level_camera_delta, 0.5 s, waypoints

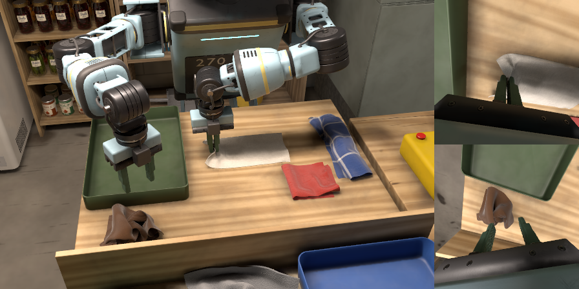R -183 687 742, -1 100 1, 79 0 62, 50. L -20 804 1004, 3 100 2, 99 -4 14, 4. Base. Camera 832, -1 62 78, 100 1 0

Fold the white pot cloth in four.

R500500500 L501495500500500500499 B500500500
